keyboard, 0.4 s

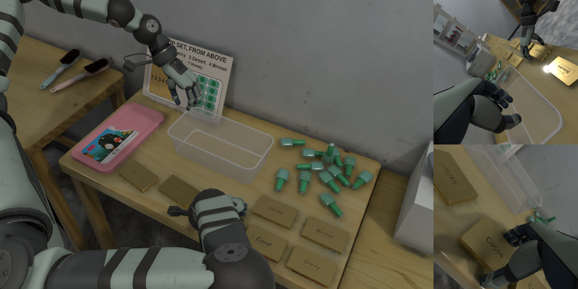R 18 783 511, 3 100 2, 50 -3 86, 73, tips 12 -3 104, 18 82 105, 3 82 105, -10 82 102. L -90 624 768, 1 100 0, -86 1 51, 22, tips 13 -22 105, 18 -57 105, 3 -56 105, -10 -57 102. Base. Camera 795, -1 71 70, 100 1 0

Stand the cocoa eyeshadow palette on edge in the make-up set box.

R> f1 x9 thumb 0 6 0 index 0 -6 0 middle 0 -6 0 ring 0 -5 0
